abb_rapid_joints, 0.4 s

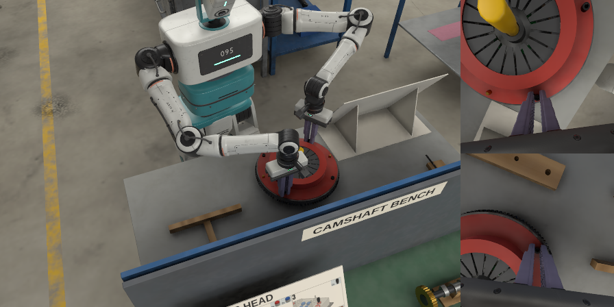R joints 67 3 -68 66 -119 98 63, 516 2 62, -1 0 -100, -12 -99 0, 12. L joints 95 54 -113 123 -98 72 5, 365 220 62, 0 0 -100, -90 -43 0, 12. Torso joints 360. Base. Camera 1160 -504 1203, -59 29 -75, 49 87 -5
T_ROB_R: MoveAbsJ [67.1,2.8,-68.4,65.8,-118.9,97.8,63.3], vmax, fine, tool0;
T_ROB_R: g_MoveTo 11.7;
T_ROB_L: MoveAbsJ [95.2,53.8,-113.3,123.1,-98.2,72.4,5.1], vmax, fine, tool0;
T_ROB_L: g_MoveTo 11.9;
Set_torso [360.1];
Set_base [0.0,0.0,0.0];

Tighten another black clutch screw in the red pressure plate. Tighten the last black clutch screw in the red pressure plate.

T_ROB_R: MoveAbsJ [64.7,1.7,-64.0,65.8,-123.6,100.4,103.5], vmax, fine, tool0;
T_ROB_R: g_MoveTo 0.0;
T_ROB_L: MoveAbsJ [97.1,53.6,-115.2,123.1,-97.4,71.2,-41.9], vmax, fine, tool0;
T_ROB_L: g_MoveTo 0.0;
Set_torso [358.6];
